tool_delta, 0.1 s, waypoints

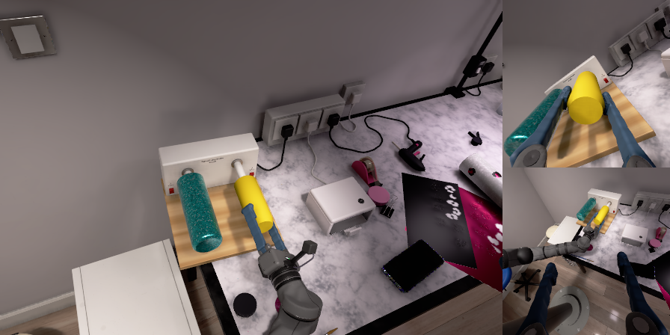R 372 447 186, -59 69 41, 56 0 83, 124. L 78 745 521, -34 0 94, 66 71 24, 61. Camera 849, 6 74 67, 100 -8 0

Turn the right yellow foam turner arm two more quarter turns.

R500500500 L500502500500500454490
